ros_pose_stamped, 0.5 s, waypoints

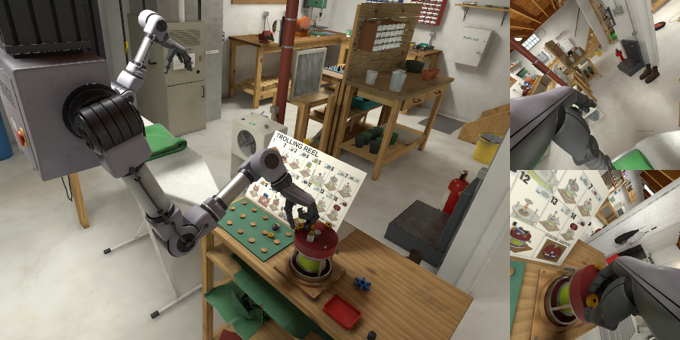R 479 -418 161, -17 -28 -94, 77 -64 5, 24, tips 15 27 124, 22 66 125, 5 66 125, -11 40 64, -27 38 58. L 593 425 416, 0 0 -100, -100 0 0, 96, tips 15 12 123, 26 -105 124, 5 -106 125, -16 -106 122, -40 -102 103. Base. Camera -188 -869 805, 61 61 -51, 73 -68 7
right_pose: {position: {x: 0.4792, y: -0.4184, z: 0.1609}, orientation: {x: 0.893, y: 0.417, z: -0.140, w: 0.091}}
right_gripper: {position: 0.0236}
right_thumb: {thumb_x: 0.0150, thumb_y: 0.0273, thumb_z: 0.1243}
right_index: {index_x: 0.0222, index_y: 0.0659, index_z: 0.1251}
right_middle: {middle_x: 0.0050, middle_y: 0.0659, middle_z: 0.1247}
right_ring: {ring_x: -0.0113, ring_y: 0.0401, ring_z: 0.0644}
right_little: {little_x: -0.0271, little_y: 0.0376, little_z: 0.0582}
left_pose: {position: {x: 0.5927, y: 0.4249, z: 0.4159}, orientation: {x: 0.707, y: -0.707, z: 0.000, w: 0.000}}
left_gripper: {position: 0.0960}
left_thumb: {thumb_x: 0.0150, thumb_y: 0.0120, thumb_z: 0.1231}
left_index: {index_x: 0.0259, index_y: -0.1054, index_z: 0.1244}
left_middle: {middle_x: 0.0050, middle_y: -0.1062, middle_z: 0.1253}
left_ring: {ring_x: -0.0161, ring_y: -0.1064, ring_z: 0.1217}
left_little: {little_x: -0.0397, little_y: -0.1020, little_z: 0.1032}
base: {forward: 0.0000, left: 0.0000, turn_left: 0.000}

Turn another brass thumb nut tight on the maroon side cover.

right_pose: {position: {x: 0.4773, y: -0.4196, z: 0.1614}, orientation: {x: 0.522, y: 0.836, z: -0.068, w: 0.154}}
right_gripper: {position: 0.0238}
right_thumb: {thumb_x: 0.0151, thumb_y: 0.0279, thumb_z: 0.1243}
right_index: {index_x: 0.0221, index_y: 0.0666, index_z: 0.1251}
right_middle: {middle_x: 0.0050, middle_y: 0.0652, middle_z: 0.1247}
right_ring: {ring_x: -0.0114, ring_y: 0.0398, ring_z: 0.0651}
right_little: {little_x: -0.0271, little_y: 0.0377, little_z: 0.0594}
left_pose: {position: {x: 0.5927, y: 0.4245, z: 0.4153}, orientation: {x: 0.707, y: -0.707, z: 0.000, w: 0.000}}
left_thumb: {thumb_x: 0.0150, thumb_y: 0.0119, thumb_z: 0.1231}
base: {forward: 0.0002, left: -0.0002, turn_left: 0.000}
